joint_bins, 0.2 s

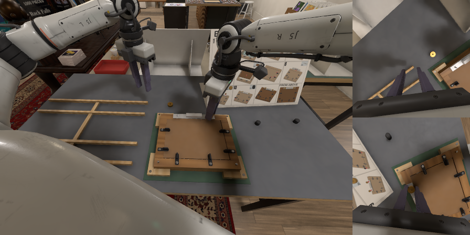R joints 114 -7 -121 67 -53 72 159, 486 59 55, 0 0 -100, -99 14 0, 24. L joints 92 59 -80 93 -88 102 28, 479 350 93, 0 0 -100, -10 -99 0, 40. Torso joints 305. Base. Camera 139 34 420, 58 28 -77, 44 -90 0

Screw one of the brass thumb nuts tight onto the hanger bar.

124 130 135 128 120 132 82 77 128 128 128 128 128 128 128 79 128 128 128 128
